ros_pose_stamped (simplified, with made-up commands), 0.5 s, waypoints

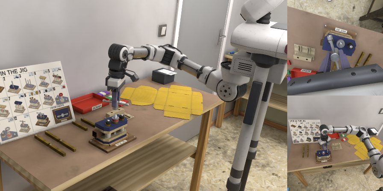R 645 312 996, 0 -1 -100, -31 95 -1, 25. Base. Camera -56 1377 1547, 44 -82 -37, -86 -50 9
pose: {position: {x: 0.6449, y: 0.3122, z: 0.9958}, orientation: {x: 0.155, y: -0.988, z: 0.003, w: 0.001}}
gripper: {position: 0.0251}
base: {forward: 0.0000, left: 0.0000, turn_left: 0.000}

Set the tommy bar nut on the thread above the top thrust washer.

pose: {position: {x: 0.6288, y: 0.3313, z: 0.9896}, orientation: {x: 0.235, y: -0.972, z: 0.000, w: 0.001}}
gripper: {position: 0.0000}
